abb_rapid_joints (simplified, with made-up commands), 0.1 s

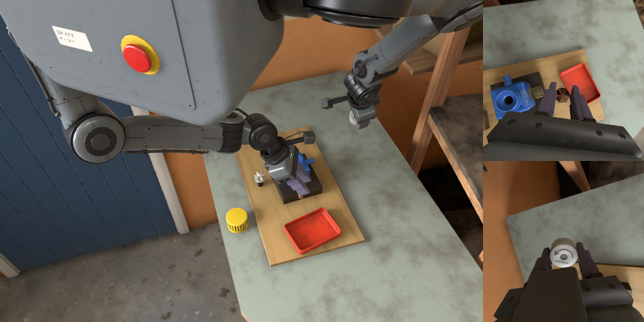R joints 64 19 -132 65 -15 -22 -170, 540 -179 158, 45 6 -89, -69 -61 -39, 50. L joints -14 -7 -32 76 -12 -45 144, 260 -118 144, 14 -49 -86, -96 -27 0, 28. Torso joints 770. Base. Camera -368 -335 998, 56 35 -75, 44 -89 -9
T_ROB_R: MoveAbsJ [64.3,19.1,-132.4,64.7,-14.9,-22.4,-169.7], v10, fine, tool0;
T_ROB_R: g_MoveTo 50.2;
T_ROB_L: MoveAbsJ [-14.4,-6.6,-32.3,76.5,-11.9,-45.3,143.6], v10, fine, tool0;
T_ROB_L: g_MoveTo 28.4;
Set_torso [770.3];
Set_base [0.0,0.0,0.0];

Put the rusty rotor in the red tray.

T_ROB_R: g_MoveTo 39.2;
T_ROB_L: MoveAbsJ [-13.9,-7.1,-35.5,71.2,-12.2,-42.8,139.9], v300, fine, tool0;
T_ROB_L: g_MoveTo 25.4;
Set_base [0.1,0.0,0.0];
